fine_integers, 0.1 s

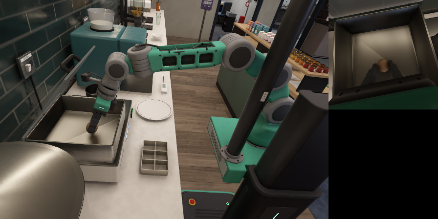R 5 693 1042, -3 37 -93, 100 8 0, 40. Camera -563 489 1539, 81 -8 -57, -2 -99 12
517,69312,104155,-19239,-20877,-3769,3980

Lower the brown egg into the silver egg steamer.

512,69331,103432,-19226,-20855,-3796,3744
